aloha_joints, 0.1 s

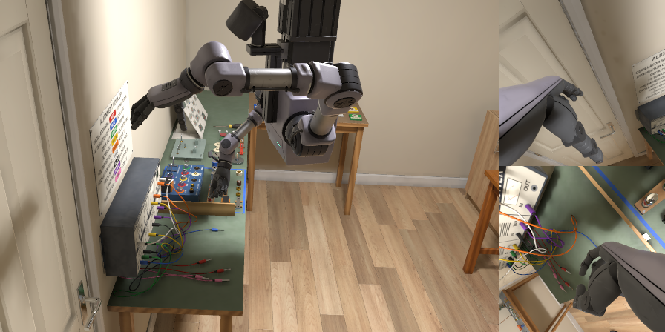R joints -48 59 115 104 -33 70, 234 -297 993, 18 98 -12, 29 -17 -94, 7, tips 15 31 108, 22 62 109, 5 43 74, -11 40 66, -27 37 60. L joints 0 138 86 -22 50 164, 503 367 1621, 13 -18 -98, -98 15 -16, 96, tips 15 12 123, 26 -105 124, 5 -106 125, -16 -106 122, -40 -102 103. Torso joints 655. Base. Camera 573 1514 2103, -23 -86 -47, -97 24 4
[0.001, 2.402, 1.498, -0.387, 0.873, 2.859, 1.00, 0.015, 0.012, 0.123, 0.026, -0.105, 0.124, 0.005, -0.106, 0.125, -0.016, -0.106, 0.122, -0.040, -0.102, 0.103, -0.832, 1.031, 2.014, 1.809, -0.570, 1.222, 0.07, 0.015, 0.031, 0.108, 0.022, 0.062, 0.109, 0.005, 0.043, 0.074, -0.011, 0.040, 0.066, -0.027, 0.037, 0.060, 0.655, 0.000, 0.000, 0.000]

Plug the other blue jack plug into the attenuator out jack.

[0.000, 2.402, 1.498, -0.387, 0.873, 2.859, 1.00, 0.015, 0.012, 0.123, 0.026, -0.105, 0.124, 0.005, -0.106, 0.125, -0.016, -0.106, 0.122, -0.040, -0.102, 0.103, -0.800, 0.968, 1.991, 1.712, -0.637, 0.878, 0.07, 0.016, 0.031, 0.108, 0.022, 0.062, 0.109, 0.005, 0.043, 0.074, -0.012, 0.040, 0.066, -0.027, 0.038, 0.060, 0.655, 0.000, 0.000, 0.000]
